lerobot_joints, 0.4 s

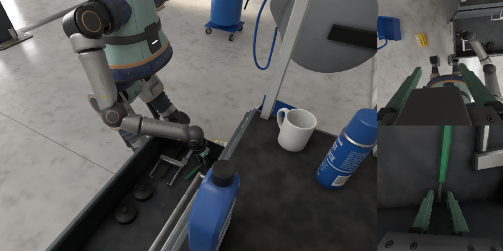R joints 26 21 -44 67 46 -66 -53, 448 -144 14, 7 26 -96, -97 23 0, 26. L joints 147 -3 -119 41 150 -115 43, 409 36 712, 0 0 -100, 0 -100 0, 80. Torso joints 289. Camera 714 -739 885, -35 61 -71, 87 49 -1
{"right_j1.pos": 26.2, "right_j2.pos": 20.5, "right_j3.pos": -43.7, "right_j4.pos": 66.9, "right_j5.pos": 45.8, "right_j6.pos": -66.2, "right_j7.pos": -52.7, "right_grip.pos": 33, "left_j1.pos": 146.9, "left_j2.pos": -3.2, "left_j3.pos": -119.4, "left_j4.pos": 41.1, "left_j5.pos": 149.9, "left_j6.pos": -115.1, "left_j7.pos": 42.8, "left_grip.pos": 100, "t1.pos": 288.8}

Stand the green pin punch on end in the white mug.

{"right_j1.pos": 26.2, "right_j2.pos": 20.5, "right_j3.pos": -43.7, "right_j4.pos": 66.3, "right_j5.pos": 45.9, "right_j6.pos": -66.0, "right_j7.pos": -53.0, "right_grip.pos": 0, "left_j1.pos": 146.7, "left_j2.pos": -3.4, "left_j3.pos": -119.5, "left_j4.pos": 40.7, "left_j5.pos": 149.9, "left_j6.pos": -115.3, "left_j7.pos": 42.7, "left_grip.pos": 100, "t1.pos": 288.4}
